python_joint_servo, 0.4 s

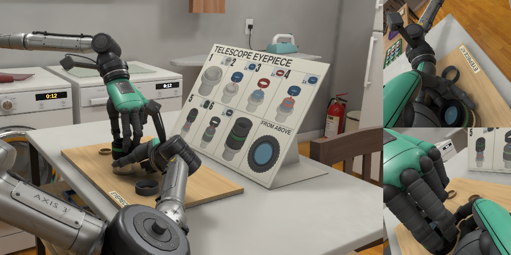R joints 60 35 -64 93 -70 38 -161, 489 78 42, -45 77 -44, 86 51 0, 26, tips 15 20 125, 15 76 125, 7 45 63, -10 43 56, -22 42 51. L joints 105 47 -95 97 121 -62 -49, 488 81 82, 0 0 -100, 3 100 0, 41, tips 15 -18 124, 24 -74 125, 6 -73 125, -10 -42 56, -22 -42 51. Torso joints 224. Camera 44 -739 398, 59 76 -29, 80 -60 3
right.servo_j([1.054, 0.612, -1.119, 1.626, -1.225, 0.662, -2.816])
right.gripper.move(0.026)
right.move_thumb(0.015, 0.020, 0.125)
right.move_index(0.015, 0.076, 0.125)
right.move_middle(0.007, 0.045, 0.063)
right.move_ring(-0.010, 0.043, 0.056)
right.move_little(-0.022, 0.042, 0.051)
left.servo_j([1.827, 0.826, -1.658, 1.698, 2.109, -1.089, -0.849])
left.gripper.move(0.041)
left.move_thumb(0.015, -0.018, 0.124)
left.move_index(0.024, -0.074, 0.125)
left.move_middle(0.006, -0.073, 0.125)
left.move_ring(-0.010, -0.042, 0.056)
left.move_little(-0.022, -0.042, 0.051)
torso.move(0.224)

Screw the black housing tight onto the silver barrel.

right.servo_j([1.052, 0.611, -1.118, 1.623, -1.223, 0.664, -2.821])
right.gripper.move(0.010)
right.move_thumb(0.017, 0.038, 0.121)
right.move_index(0.017, 0.060, 0.122)
right.move_little(-0.021, 0.042, 0.051)
left.servo_j([1.759, 0.518, -1.585, 1.284, 2.246, -1.661, -1.675])
left.gripper.move(0.026)
left.move_thumb(0.018, -0.042, 0.118)
left.move_index(0.023, -0.061, 0.123)
left.move_middle(0.006, -0.063, 0.122)
left.move_ring(-0.010, -0.044, 0.056)
